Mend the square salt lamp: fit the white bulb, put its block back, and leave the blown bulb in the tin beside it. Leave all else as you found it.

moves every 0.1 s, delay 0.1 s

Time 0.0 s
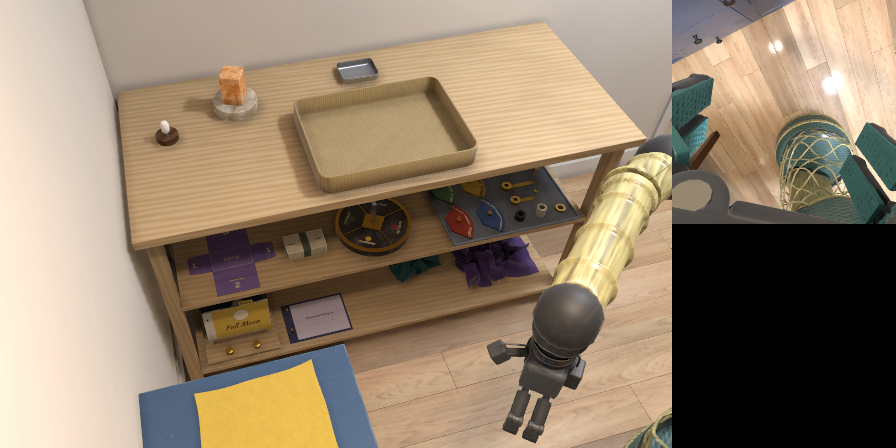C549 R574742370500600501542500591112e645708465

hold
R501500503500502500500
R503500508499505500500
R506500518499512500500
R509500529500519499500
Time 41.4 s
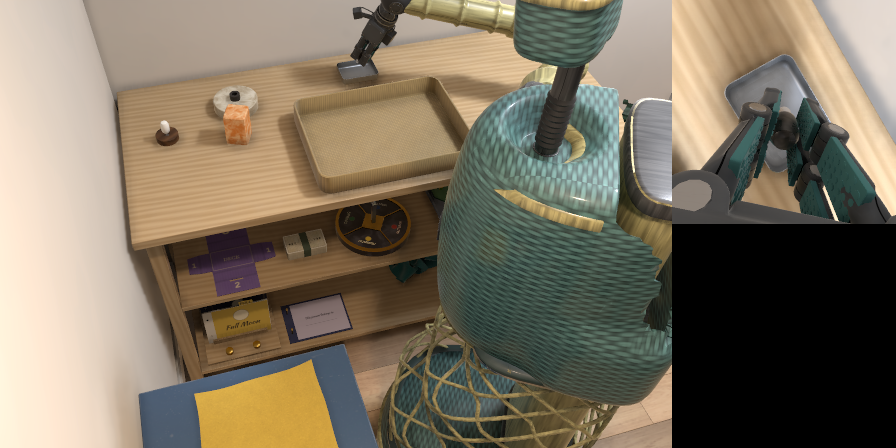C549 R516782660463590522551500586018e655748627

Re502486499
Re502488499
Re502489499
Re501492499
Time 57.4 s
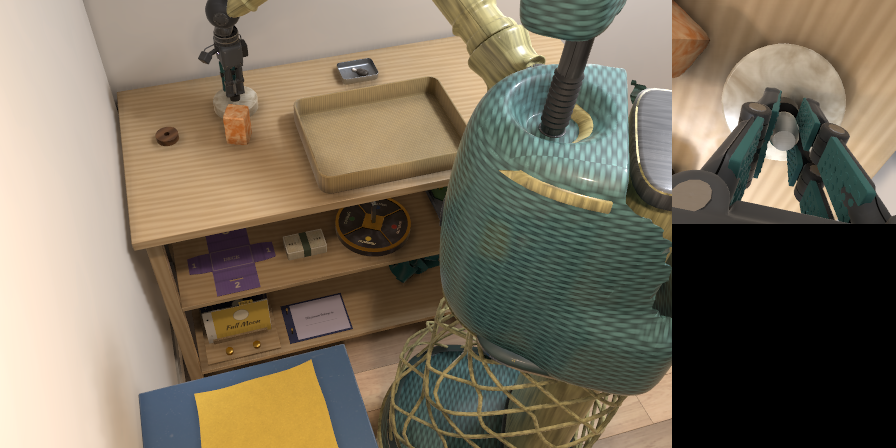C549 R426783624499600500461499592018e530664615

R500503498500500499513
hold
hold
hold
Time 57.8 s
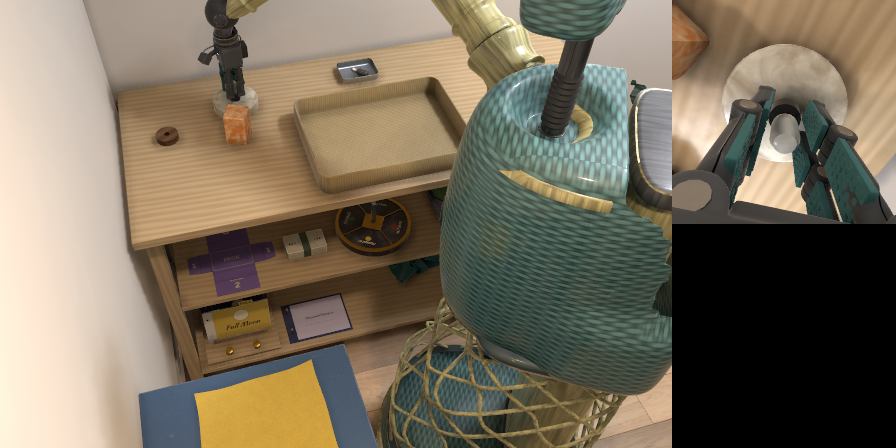C549 R426783624500600500461499592031e529664615

R501499500499496500500
R501499499500486500500
R500499500500473500500
R500498500500459500500
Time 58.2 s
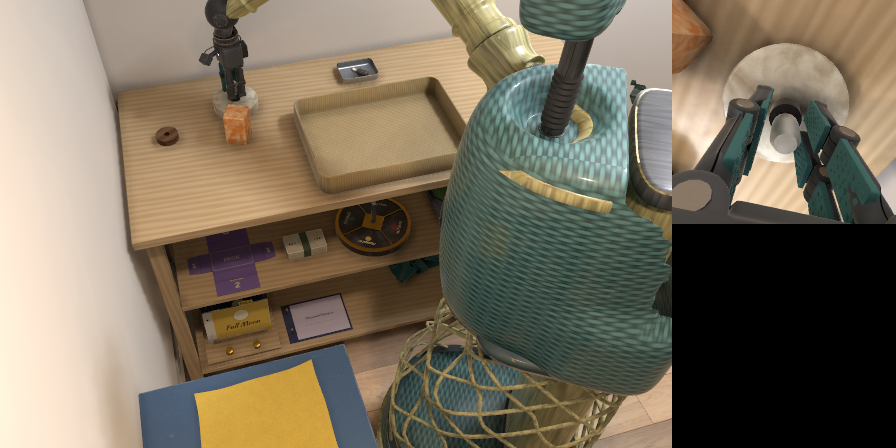C549 R426783624500600500453500588031e530665615

R501498500500449501500
R500498499500446501500
R500499499500446500500
R500499499500446500500
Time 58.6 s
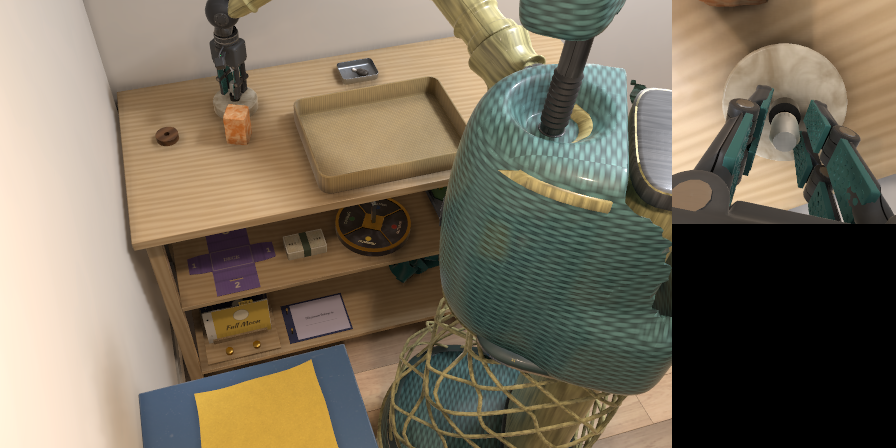C549 R426783624500600500407500536031e533670620

R500499500500446500500
R500499500499447501500
R500499500499449501500
R500500499500449501500
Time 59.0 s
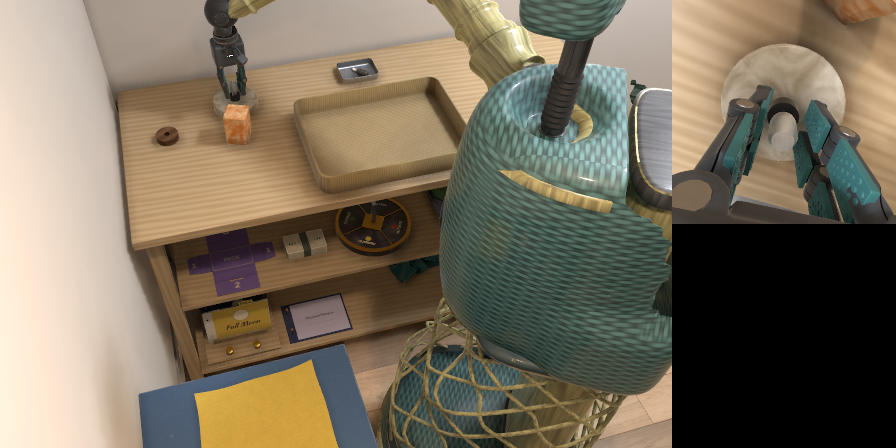C549 R426783624500600500406500466031e536676624

R500500499500448500500
R500499499500448500500
R500499499500449501500
R501500500500449501500
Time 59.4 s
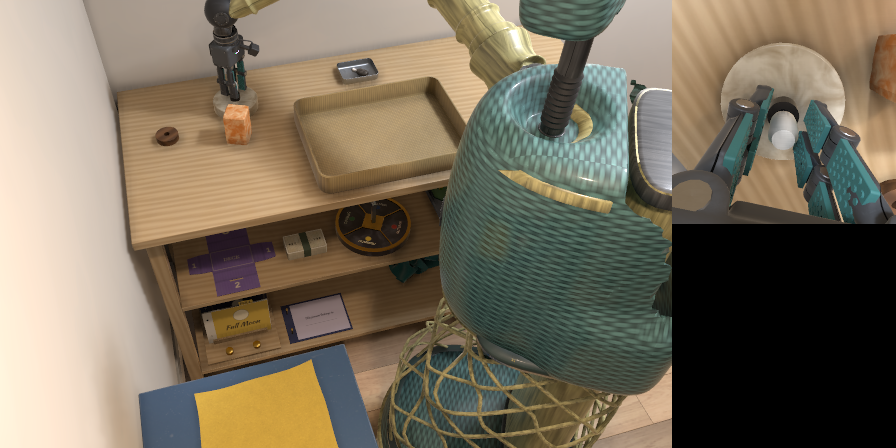C549 R426783624500600500466500406031e538681626

R501500500500449500500
R500500499500448500500
R499499499500449500500
R500499499500457500500
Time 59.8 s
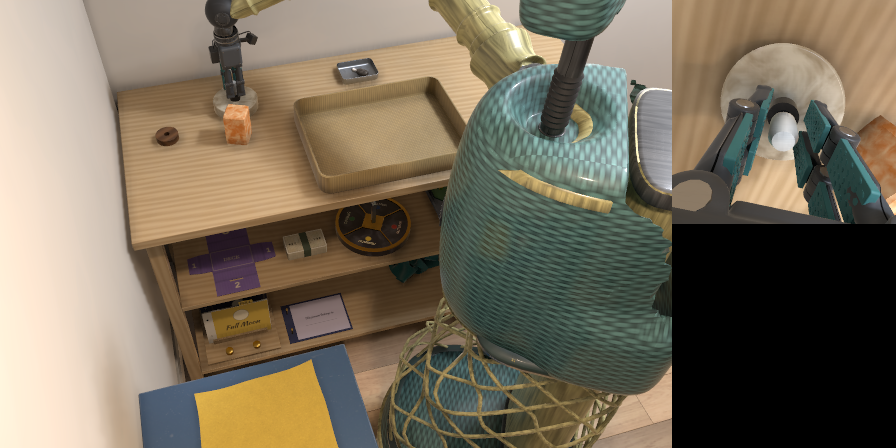C549 R426783624500600500541500409031e540684628

R500499499500467501500
R500500500500481500500
R500500500500493500500
R500499499
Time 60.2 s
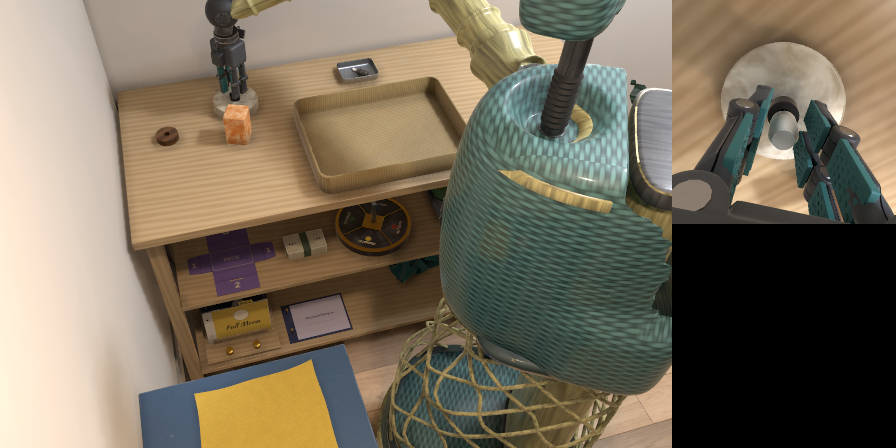C549 R426783624500600500580500440031e540686629

R500499499500500500482
hold
hold
hold
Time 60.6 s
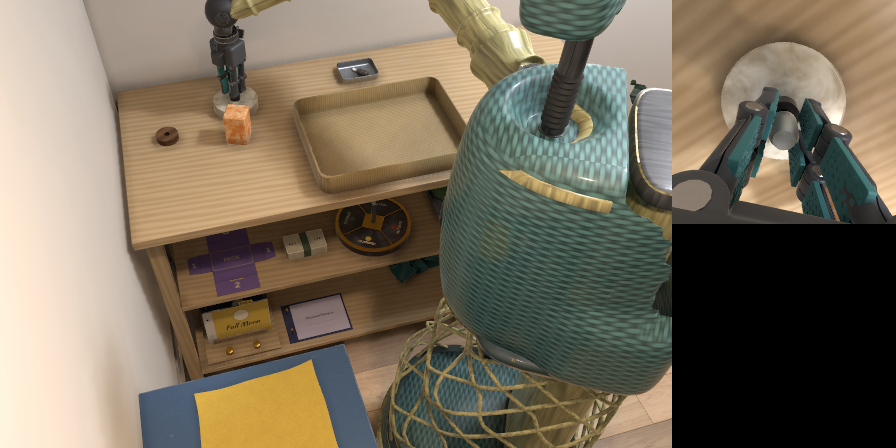C549 R426783624500600500581500441018e540686629

R501499499500501500500
R501500499500510500500
R500501499500521500500
R500501499500534499500
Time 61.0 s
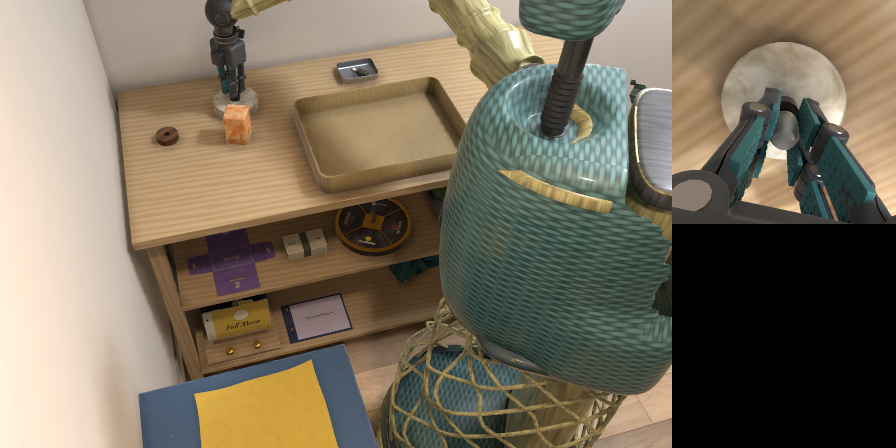C549 R426783624500600500577500436018e540686629

R500501499500545499500
R501502499500550500500
R501502499500551499500
R501502499500551499500
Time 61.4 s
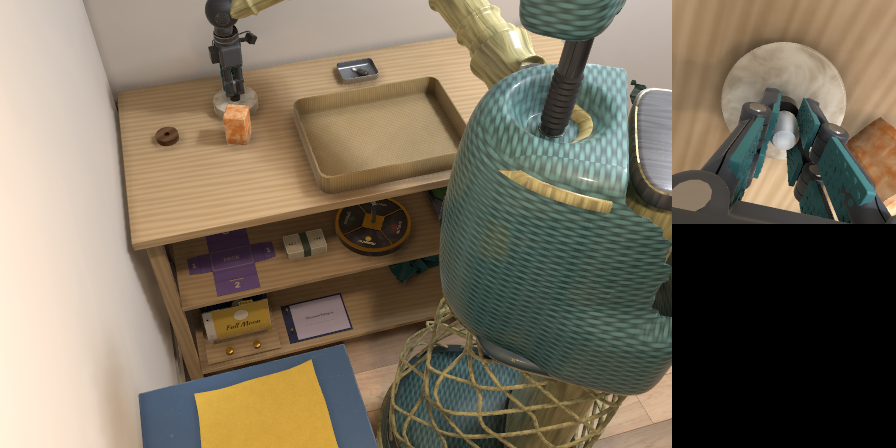C549 R426783624499600500525500403018e540684628

R501502499500552499500
R501502499500552499500
R501502499500551499500
R500502498500551499500
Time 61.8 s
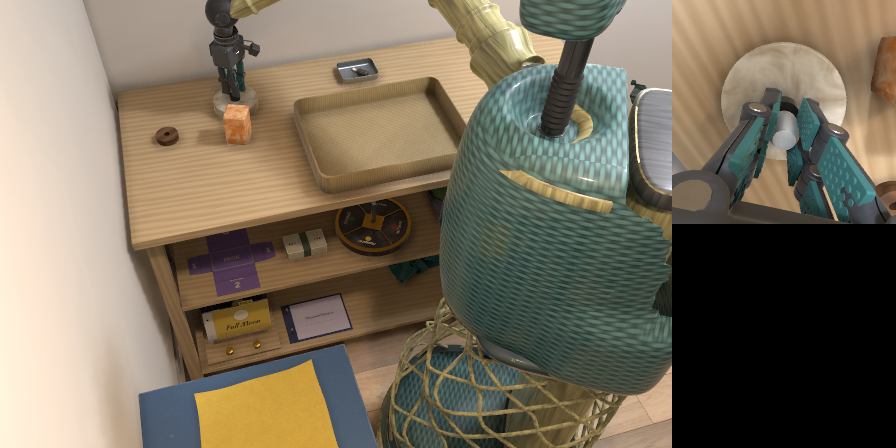C549 R426783624499600500450500413018e538680626

R500502498500552499500
R501502498499552499500
R501502498499553499500
R501502498500554499500
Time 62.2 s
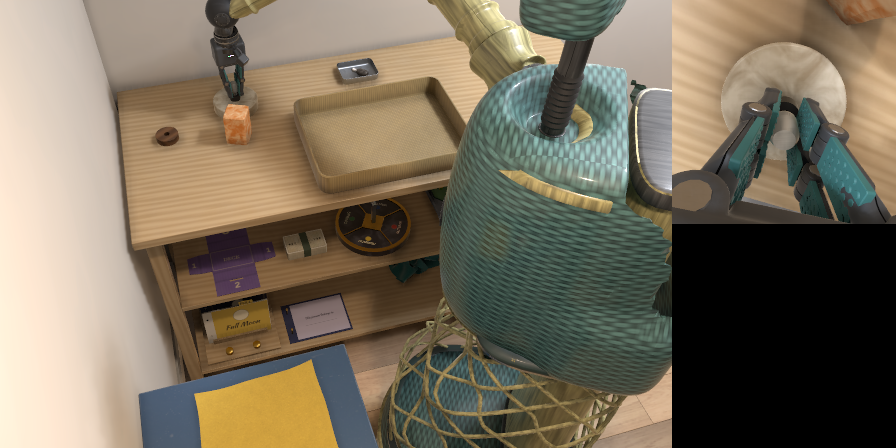C549 R426783624499600500404499473018e536675623

R500502498500555499500
R500502498499554499500
R500502498499554499500
R500502498500550499500
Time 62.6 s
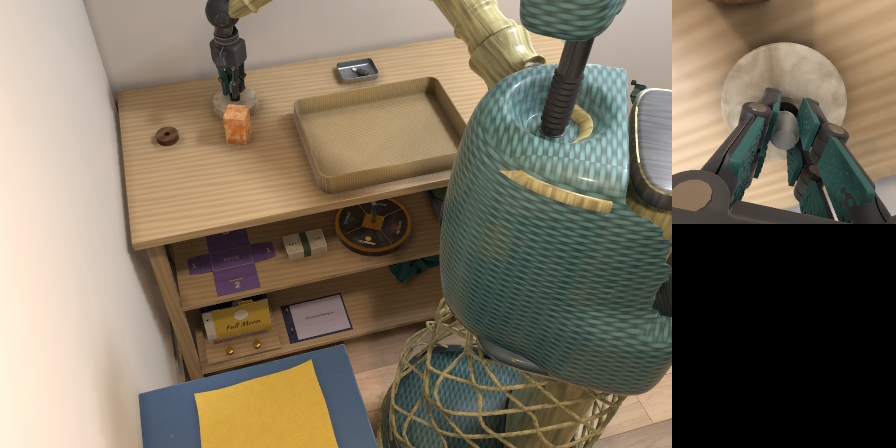C549 R426783624499600500415499552018e533670620

R500502498500539499500
R500502498499526499500
R500502498499513499500
hold
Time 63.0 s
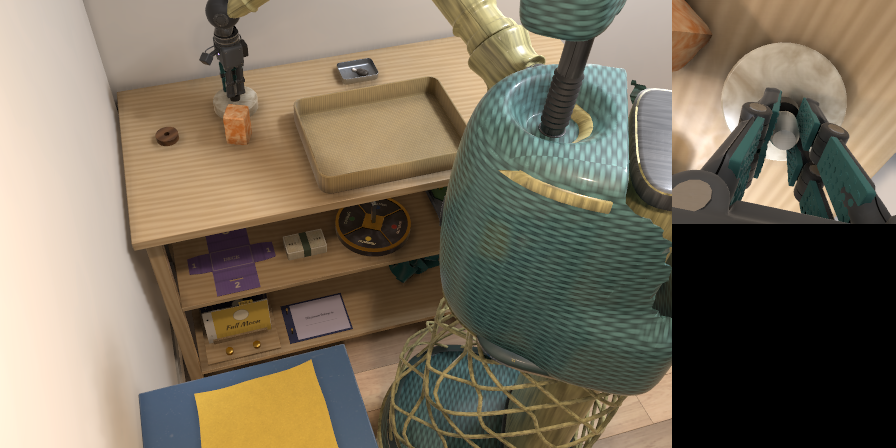C549 R426783624499600500458499591017e530665616

hold
R500502498499499499513
hold
R500501499
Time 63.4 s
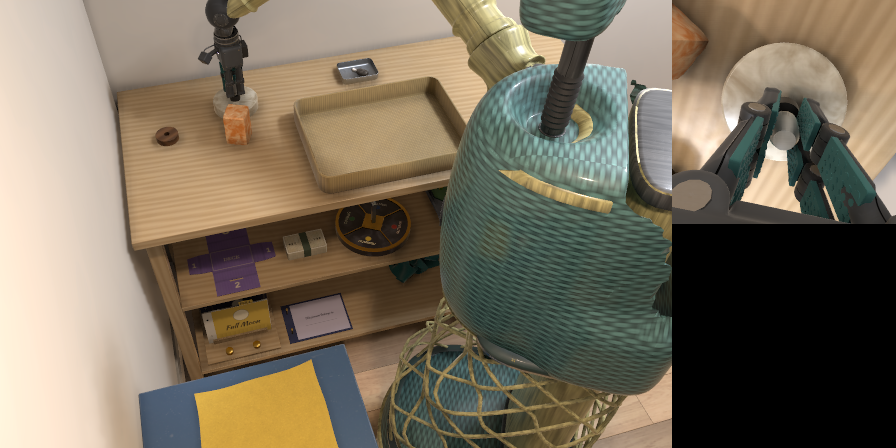C549 R426783624500600500462500592024e530665616

R500499500500500500500
R501499500500499500500
R500499499500491500500
R500499499500479500500
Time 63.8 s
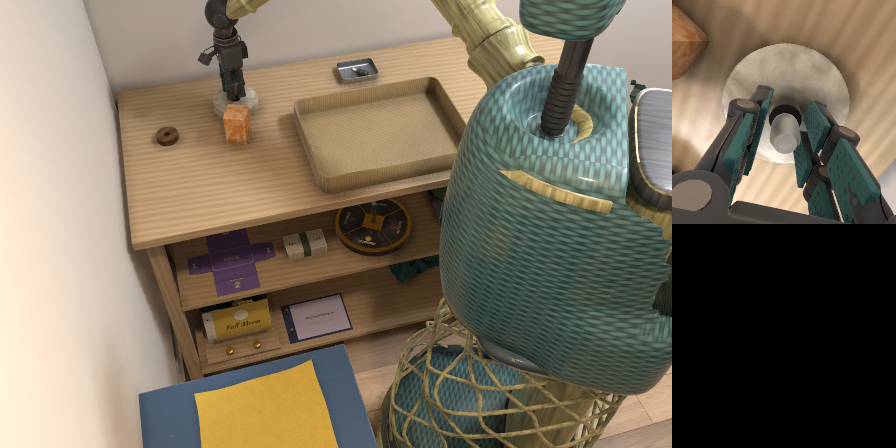C549 R426784624500600500461500592031e530666616

R500499500500465501500
R500498499500453501500
R500498500500447500500
R500499500500446500500
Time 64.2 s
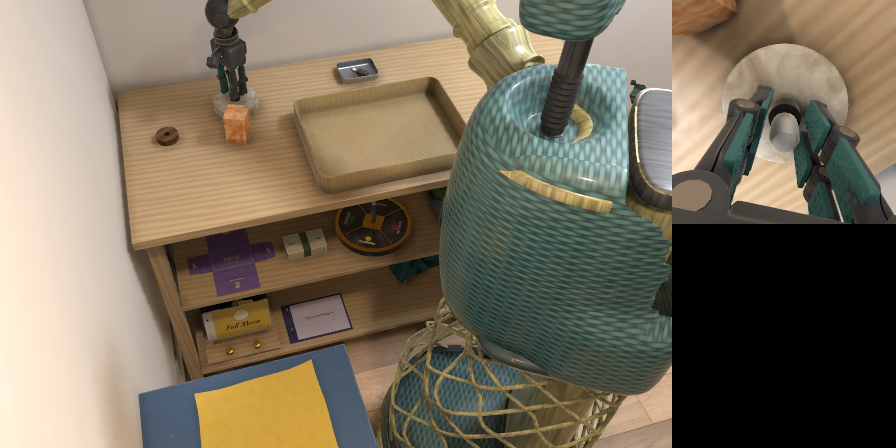C549 R426783624500600500422500563031e532669619

R500499499500446501500
R501500499500447501500
R500500499500447500500
R500499500500448500500
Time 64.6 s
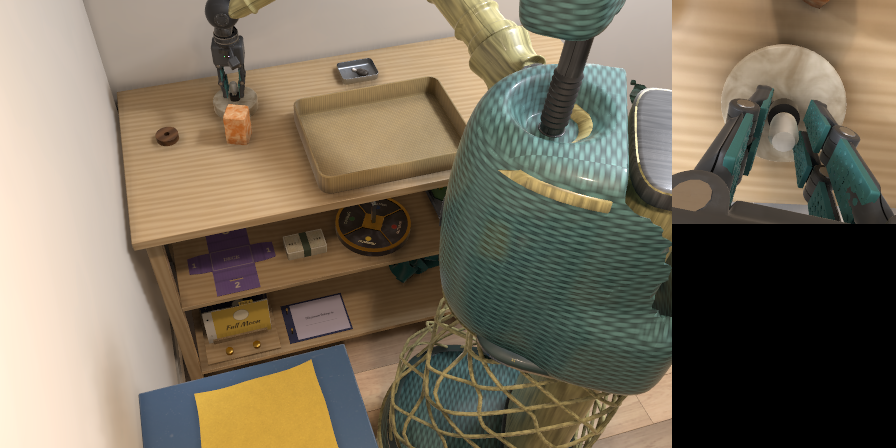C549 R426783624500600500400500496031e536675623

R500499499500448501500
R500499499499448501500
R500499500500448500500
R500500499500449500500
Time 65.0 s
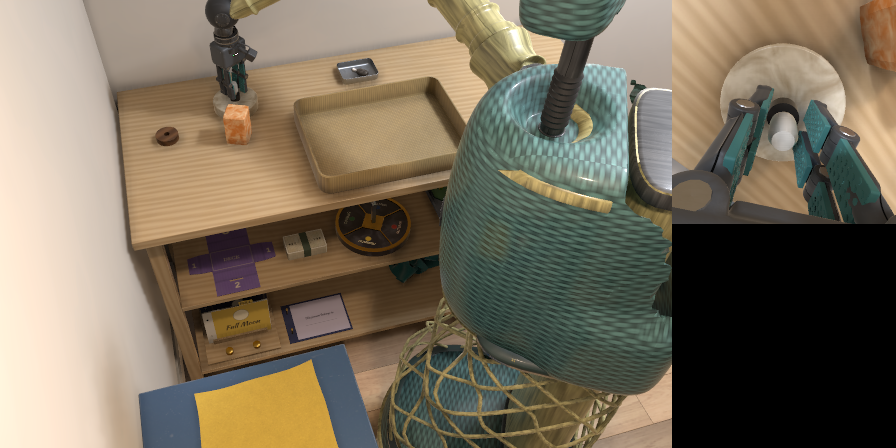C549 R426783624500600500440499420031e538680626

R500500499500449500500
R501499500500449500500
R500500500500448501500
R500500499500448501500
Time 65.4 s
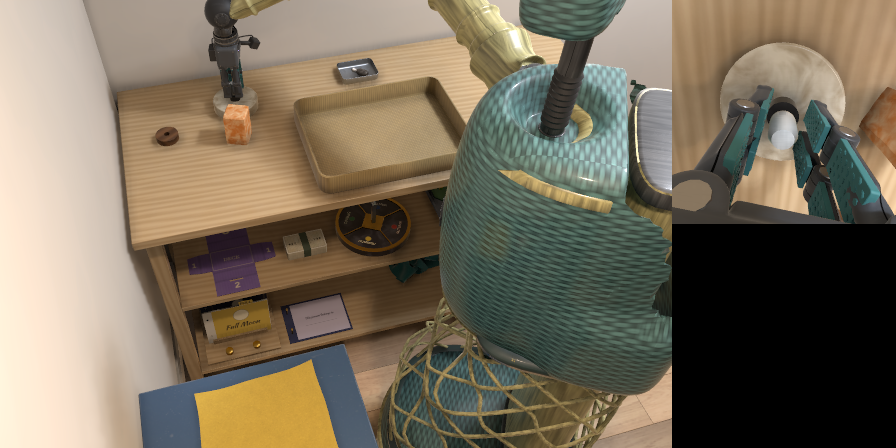C549 R426783624500600500513500401031e539683627

R500499499500452500500
R500499499500462500500
R500500499500474500500
R500499499500487500500
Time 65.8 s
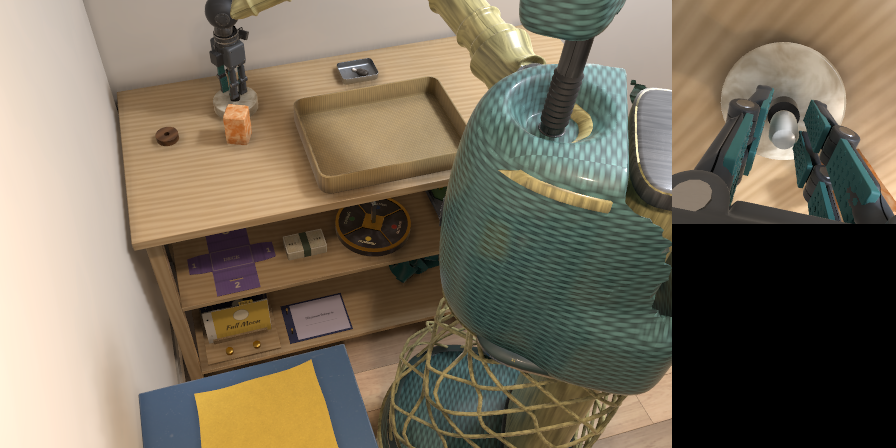C549 R426783624500600500573500432031e540686629

R500499500
hold
R500499499500501500482
R500499499
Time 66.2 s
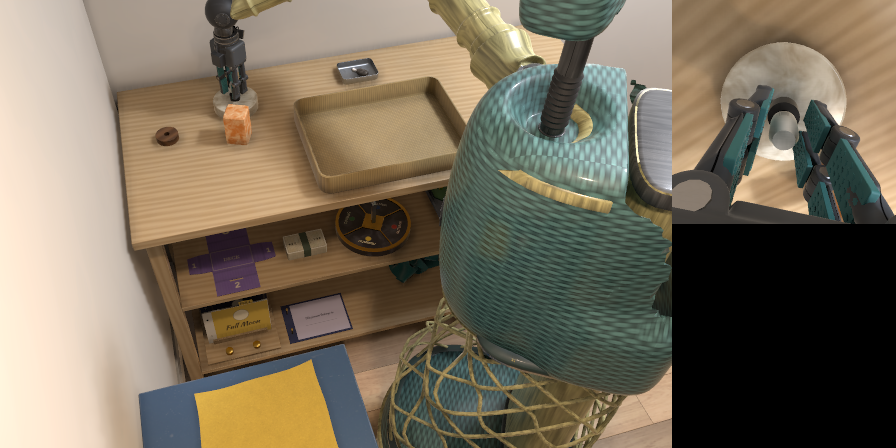C549 R426783624500600500581500441031e540687629

hold
hold
R501500499500504500500
R500501499500515500500
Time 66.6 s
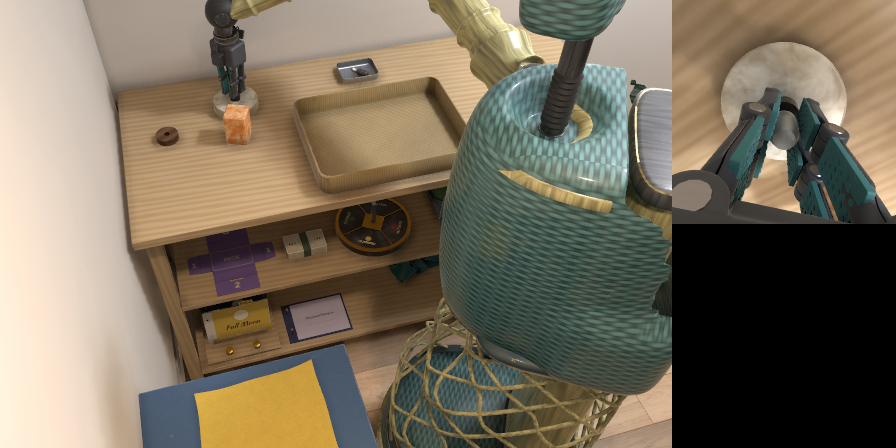C549 R426783624500600500580500440018e540687629

R500501499500527500500
R500502499500540500500
R501502499500548499500
R501502499500551499500
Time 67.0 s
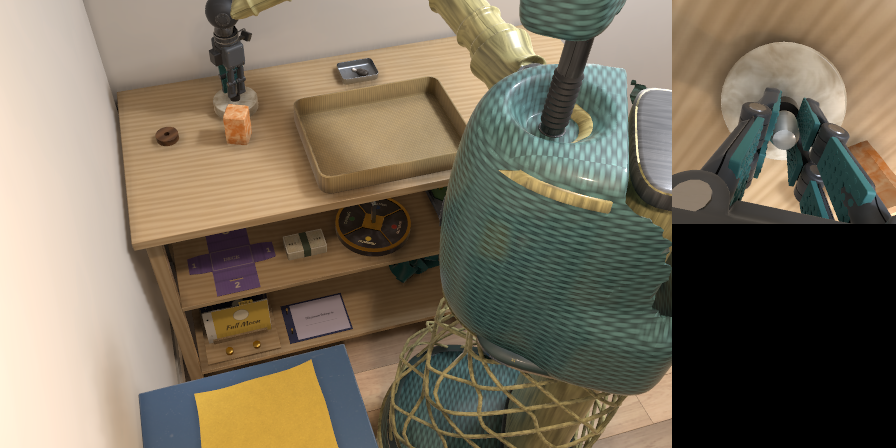C549 R426783624499600500552500415018e540685628

R501502499500552499500
R501502499500552499500
R501502499500552499500
R501502499500552499500
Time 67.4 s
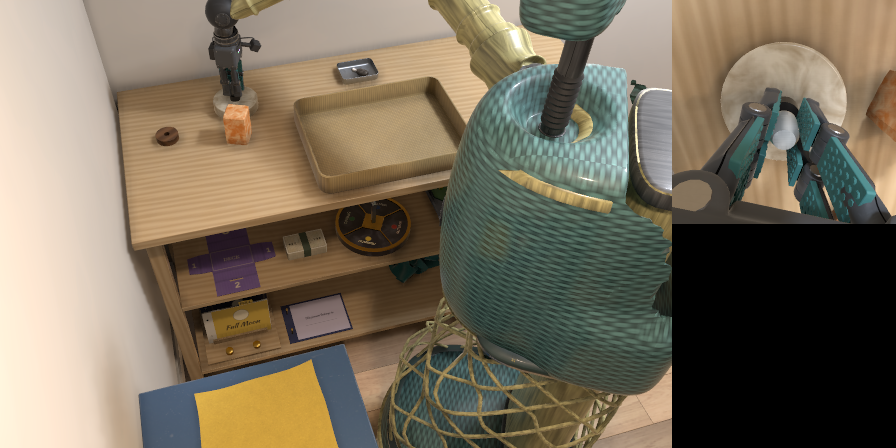C549 R426783624499600500478500402018e539682627

R501502498500552499500
R500503498500552499500
R500504498499552499500
R501504498499553499500
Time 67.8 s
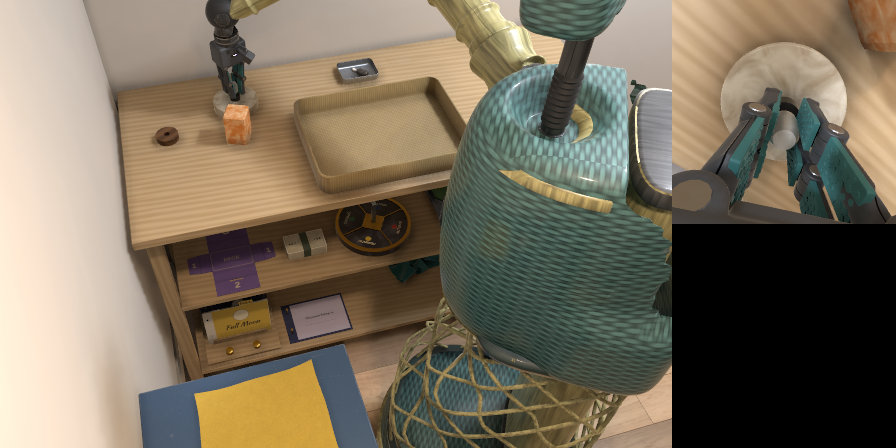C549 R426783624499600500416500446018e537678624

R501505498500554499500
R501505498500554499500
R500506498499554499500
R500506498499555499500
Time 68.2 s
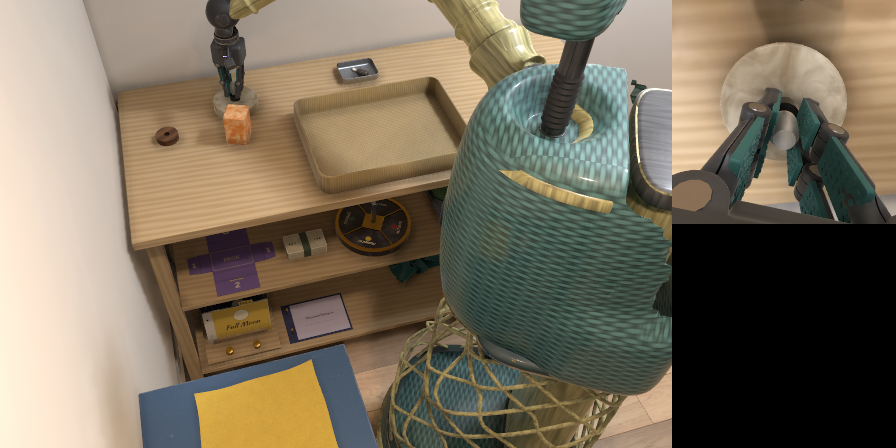C549 R426783624499600500403499523018e535673622

R500506498499554499500
R500506498499546499500
R500506499500535499500
R501506499500521499500
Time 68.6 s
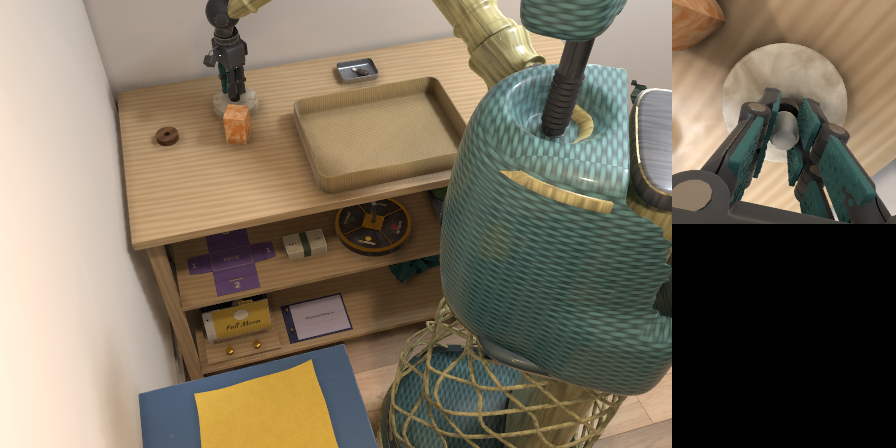C549 R426783624499600500445500583018e531668618

hold
R500505499499504499500
hold
R500505499500502500516
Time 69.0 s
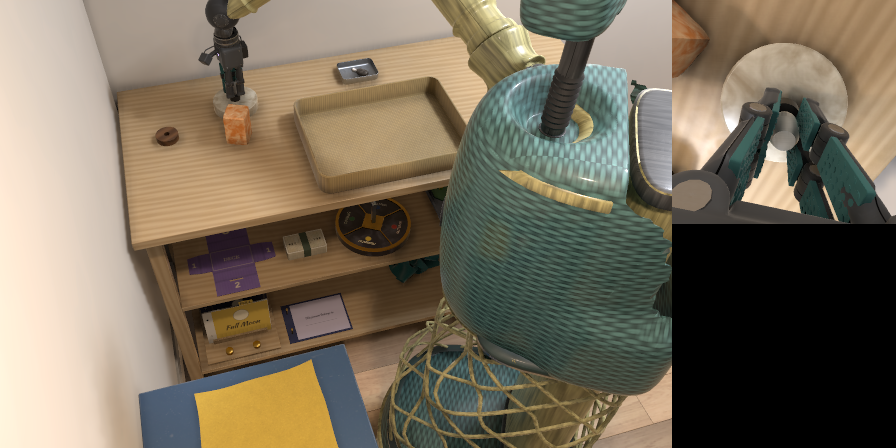C549 R426784624500600500460500592017e530666616

hold
hold
R500500499
hold
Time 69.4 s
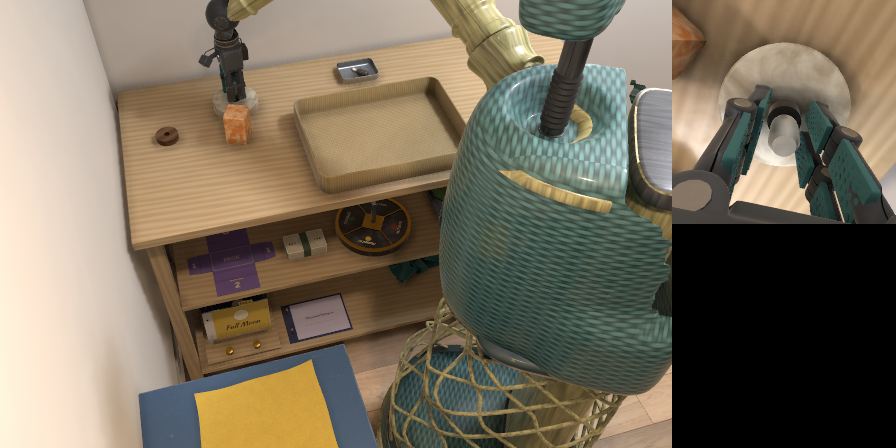C549 R426785624500600500461500592034e530667616

R500494499
R500490500500500500507
R500480500
R500470498500499500516
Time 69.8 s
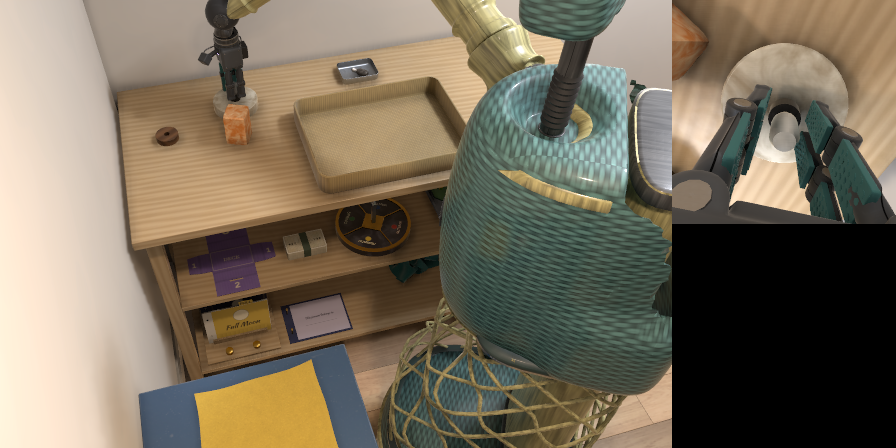C549 R426783624499600500462500592036e531666616

R502467490500491500500
R503472479500482500512
R505484470500473499500
R506495463500467499513
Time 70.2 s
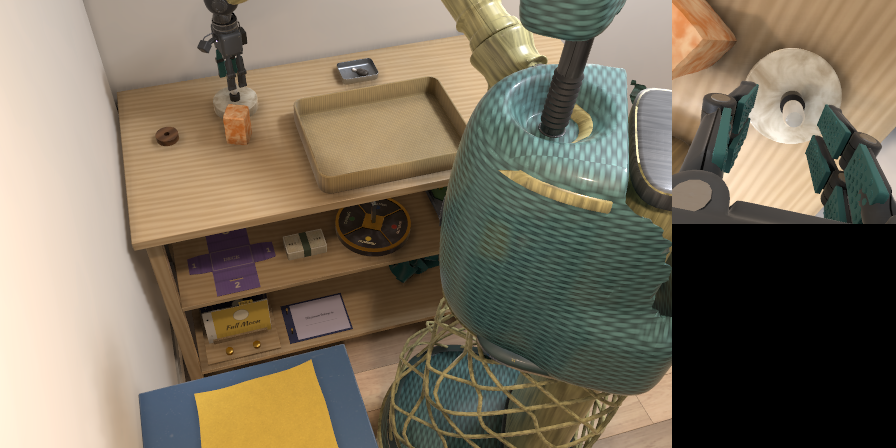C549 R427771620499600500450500586064e535660616

R507502461500464500500
R507502460500463500511
R507501462499466500500
R506501466499470500503
